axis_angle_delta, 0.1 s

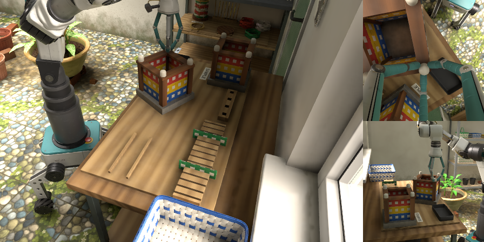R 496 -152 964, 0 1 -100, 15 99 1, 18, tips 0 -14 198, 14 8 199, -14 8 199. Base. Camera 330 -1150 1481, 17 73 -67, 98 -19 5

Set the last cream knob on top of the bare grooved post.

position: 0.0 0.0 -0.1; gripper: 2.0; thumb: 0.0 -0.1 0.0; index: 0.1 0.1 0.0; middle: -0.1 0.1 0.0
